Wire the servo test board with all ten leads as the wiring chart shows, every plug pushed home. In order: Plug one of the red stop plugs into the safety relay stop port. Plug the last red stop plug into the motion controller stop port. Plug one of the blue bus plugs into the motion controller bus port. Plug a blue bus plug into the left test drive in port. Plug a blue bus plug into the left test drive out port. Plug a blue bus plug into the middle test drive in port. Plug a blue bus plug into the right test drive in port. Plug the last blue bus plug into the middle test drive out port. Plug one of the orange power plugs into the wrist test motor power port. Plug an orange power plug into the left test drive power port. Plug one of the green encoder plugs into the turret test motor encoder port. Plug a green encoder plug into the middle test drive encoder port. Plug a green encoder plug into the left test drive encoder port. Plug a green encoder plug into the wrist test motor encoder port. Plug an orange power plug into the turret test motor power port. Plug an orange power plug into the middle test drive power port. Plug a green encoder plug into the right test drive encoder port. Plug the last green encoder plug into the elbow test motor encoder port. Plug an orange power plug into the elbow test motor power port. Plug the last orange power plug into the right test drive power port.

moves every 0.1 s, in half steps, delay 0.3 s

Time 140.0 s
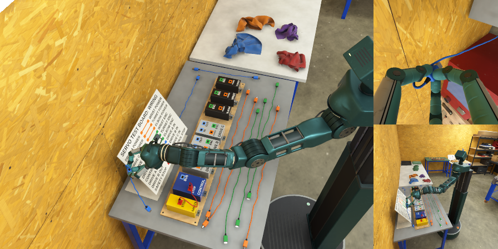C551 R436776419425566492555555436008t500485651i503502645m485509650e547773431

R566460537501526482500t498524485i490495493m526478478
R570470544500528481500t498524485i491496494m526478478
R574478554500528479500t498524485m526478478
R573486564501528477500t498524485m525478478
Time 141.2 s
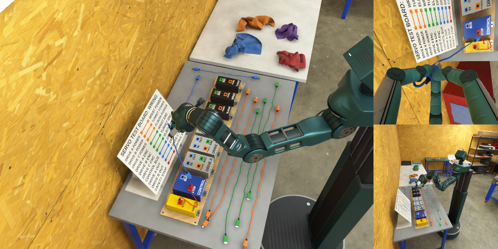C551 R477761455460588524534539415007t500485651i502501644m485509650e545769435

R547502606501520484500t498519489i498500500m519480485
R545508606501518484500t498517491i501501502m518481486
R544512603501518484500t498517490i501501501m518481485
R543514599500518485500t498517490i500501500m518480485
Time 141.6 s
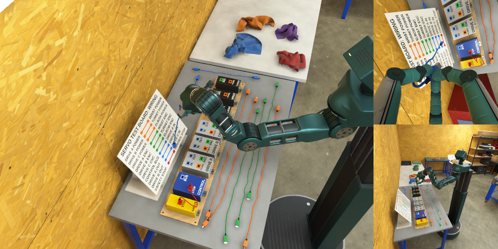C551 R488761477476593529525534409007t500485650i502501644m485509650e543768448

R541516592500518485500t498517490i499500499m518481485
R537516584500516487500t498517491i499500500m518481486
R533516577501512490500t498517491i498500500m518481486
R530516568501510490500t498517491i498500500m518481486
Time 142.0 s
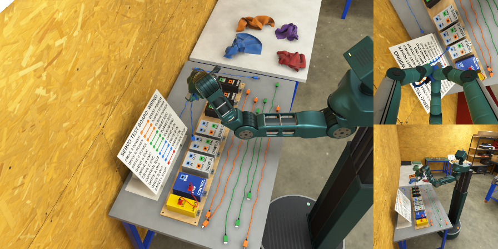C551 R497763499491595531516532407008t500485651i503502645m485509650e543769462

R527516561501510490500t498517490i498500499m518481486
R522516551500508492500t498517490i498500499m518481486
R518516543500508494500t498517490i498500499m518481486
R515516534502506494500t498517490i498500499m518481486
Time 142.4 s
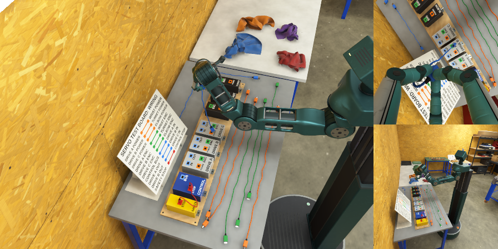C551 R505767516502595531510531405008t500485651i503502645m485509650e545770473

R513514527502504494500t498517491i498500499m518480486
R509510519t498517491i498500499m518480486
R507508512501502498500t498517491i498500499m518480486
R503504505t498517490i498500499m518480486
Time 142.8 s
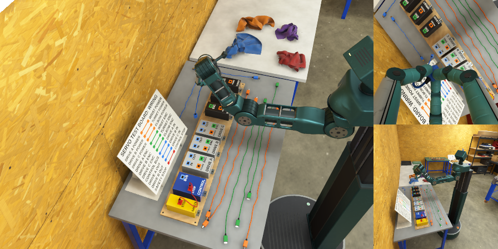C551 R509771526509595531506531405008t500485651i503502645m485509650e546772479

Rt498517490i498500499m518480486
Rt498517491i498500499m518480486
Rt498517491i498500499m518480486
R500500500t498517491i498500499m518480486
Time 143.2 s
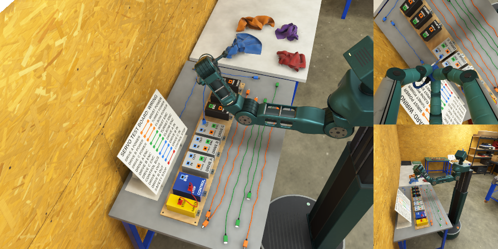C551 R511772529512594531505531405008t500485651i503502645m485509650e547773481

Rt498517490i498500498m518480486
Rt498517490i498500498m517480486
Rt498517491i498500499m517480486
Rt498517490i498500499m517480486
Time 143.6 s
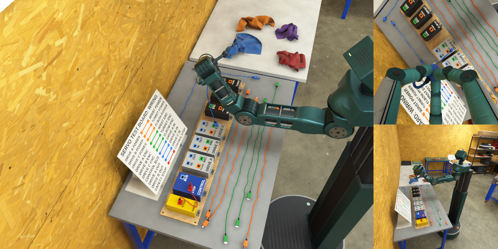C551 R511772529512594532505531405008t500485651i503502645m485509650e547773481

Rt498517491i498500500m518480486
Rt498517491i498500500m517480486
Rt498517490i498500499m517480486
Rt498517490i498500499m517480486
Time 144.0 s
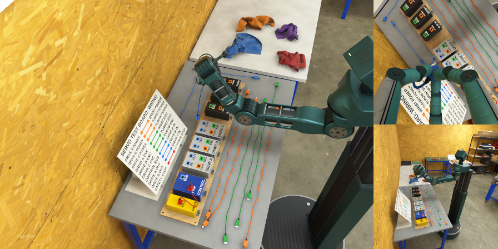C551 R511772529512594531505531405008t500485651i503502644m485509650e547773481

R501502498t498517490i498500499m517480486
R501506498t498517490i498500499m517480486
R501514498t498517490i498500499m517480486
R501522496t498517491i498500499m517480486
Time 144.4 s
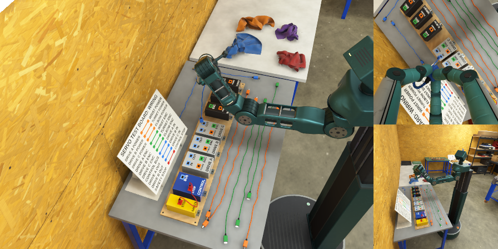C551 R511772529512594531505531405008t500485651i503501645m485509650e547773481

R504528495498500499500t498517491i498500499m517480486
R504534493t498517491i498500499m517480486
R501536490t498517490i498500499m517480486
R495536482500498500500t498517490i498500499m517480486
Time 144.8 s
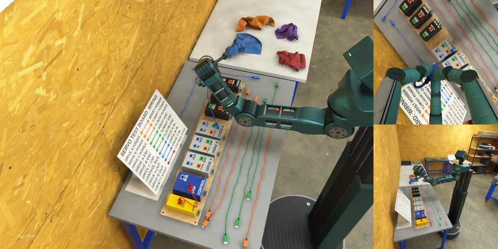C551 R511775529511594532505531405008t500485651i503501645m485509650e547776481

R488532471t498517490i498500499m517480486
R480528463t498517491i498500499m517480486
R472522456t498517491i498500499m517480486
R467522450t498517491i498500499m517480486
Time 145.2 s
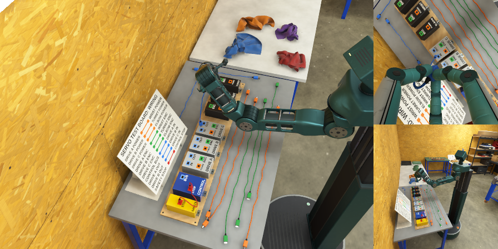C551 R511783526511594531506530405008t500485651i503501645m485509650e548782479

R464522445t498517490i498500499m517480486
R464524445t498517490i498500499m517480486
R464528447t498517490i498500499m517480486
R466532448499500502500t498517491i498500499m517480486
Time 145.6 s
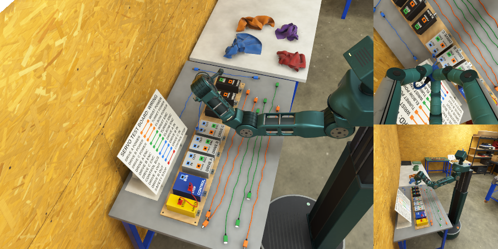C551 R505788517511594531506530405008t500485651i503501645m485509650e547784473

R470536447499500504500t498517491i498500499m517480486
R478544449498500506500t498517491i498500499m517480486
R484554449500498508500t498517491i498500499m517480486
R488560450500498515500t498517490i498500499m517480486
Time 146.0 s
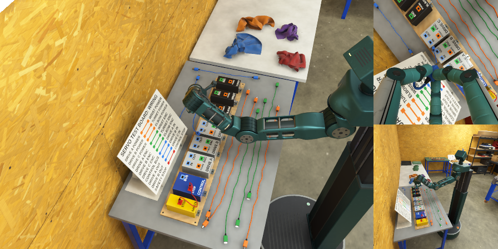C551 R498794506511594531506530405008t500485651i503501645m485509650e546783465

R494568450499496518500t498517490i498500499m517480486
R498574451497494522500t498517491i498500499m517480486
R498578451498492527500t498517491i498500499m517480486
R496578453498490529500t498517491i498500499m517480486
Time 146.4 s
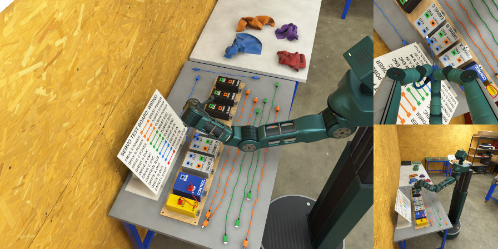C551 R494805495505595531505530405008t500485651i503501645m485509650e548791459

R489578455498488529500t498517491i498500499m517480486
R476576461499486531500t498517491i498500499m517480486
R465572471498484533500t498517491i498500499m517480486
R456568478498482533500t498517490i498500498m517480486
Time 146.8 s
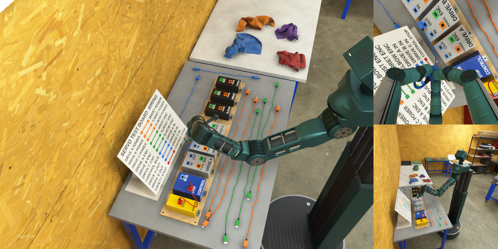C551 R493822484485595529505530405008t500485651i503501645m485509650e557808453

R456564480498484529500t498520489i495499497m520479484
R461560478497486524500t498522487i492497495m523477481
R470554474497490518500t498524485i490496493m526476478
R483550468498494512500t498524485i490496494m526476478
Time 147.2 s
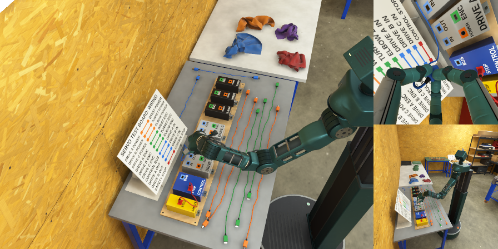C551 R485837477461589525509530405008t500485651i503501644m485509650e568821451

R494546465t498521487i494498496m522478481
R500544466t498517490i499501500m516481487
R501538471t498517490i499502500m517480486
R501528477t498517490i499501500m517480486
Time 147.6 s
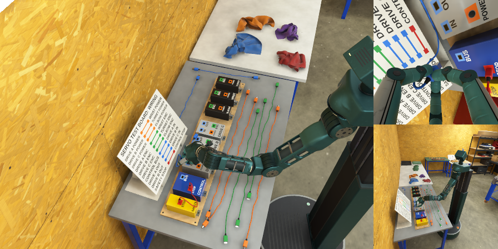C551 R478849471448583519512529405006t500485651i502501644m485509650e573826450

R500520485t498517491i499501501m517480486
R500512492t498517490i499501500m517480486
R501506496t498517490i499501500m517480486
Rt498517491i498501500m517480486
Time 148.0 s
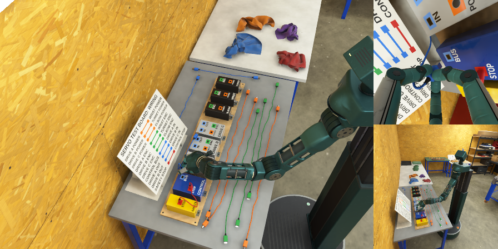C551 R478857465447583519512530405007t500485651i502501644m485509650e575827448

Rt498517491i498501500m517480486
R500500500t498517491i498501500m517480486
Rt498517490i498501499m517480486
R500502500t498517490i498501499m517480486
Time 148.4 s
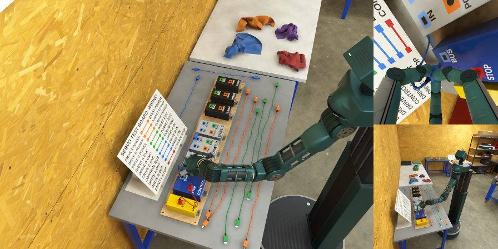C551 R478858464447582519512530405007t500485651i502501644m485509650e575827447

R500506500t498517490i498501499m517480486
R500510500t498517490i498501500m517480486
R500516500t498517491i498501500m517480486
R500518500t498517491i498501500m517480486
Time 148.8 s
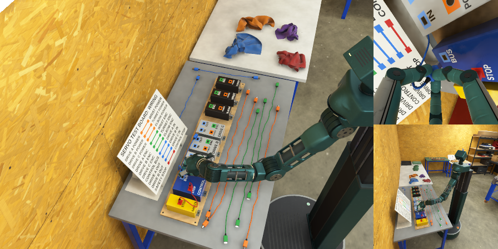C551 R478859464447583519512530405007t500485651i502501644m485509650e575827447

R500520500t498517491i498501500m517480486
R500516500t498517490i498501499m517480486
R502514501t498518490i498501499m517480486
R500510500t498518490i498501499m517480486
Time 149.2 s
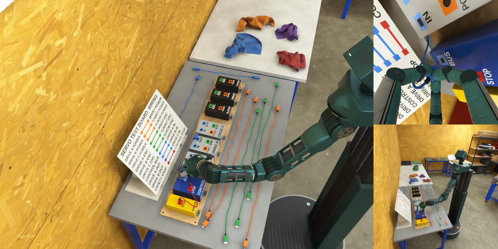C551 R478862464447583519512530405007t500485651i502501644m485509650e576828447

R500508500t498517490i498501500m517480486
Rt498517490i498501500m517480486
Rt498517490i498501500m517480486
Rt498520489i496499498m520479484
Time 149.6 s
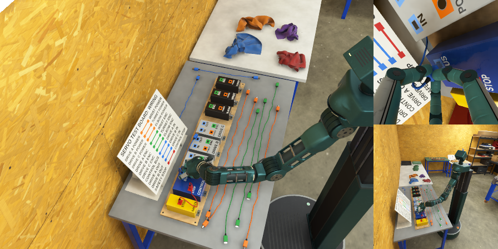C551 R478865464447583519512530405007t500485651i502501644m485509650e576828447

Rt498522487i493498496m523477481
Rt498524485i490496494m526476478
R500504500t498531478i482492485m533473467
R500508500t498533476i481491483m535472464
R498512499t498533476i481490483m535472464
